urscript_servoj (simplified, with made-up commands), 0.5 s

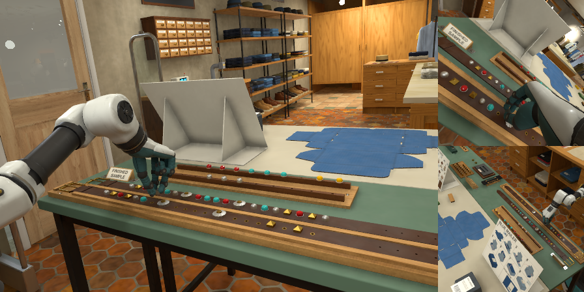R joints -7 33 121 26 -72 14, 410 -332 56, 0 0 -100, 100 5 0, 3, tips 15 37 124, 24 53 125, 7 56 126, -10 42 58, -22 41 53. Torso joints 418. Base. Camera -109 -860 343, 81 53 -27, 52 -85 -10
servoj([-0.1284, 0.5716, 2.1104, 0.4456, -1.2596, 0.2414])
rq_move(247)
set_thumb([0.015, 0.037, 0.124])
set_index([0.024, 0.053, 0.125])
set_middle([0.007, 0.056, 0.126])
set_ring([-0.010, 0.042, 0.058])
set_little([-0.022, 0.041, 0.053])
set_torso([0.418])
set_base([0.000, 0.000, 0.0000])

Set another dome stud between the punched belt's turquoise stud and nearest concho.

servoj([-0.1639, 0.5993, 2.1289, 0.4570, -1.2386, 0.2587])
rq_move(255)
set_thumb([0.015, 0.044, 0.122])
set_index([0.023, 0.050, 0.125])
set_middle([0.006, 0.052, 0.124])
set_ring([-0.010, 0.042, 0.059])
set_little([-0.021, 0.041, 0.053])
set_base([0.000, 0.000, -0.0001])
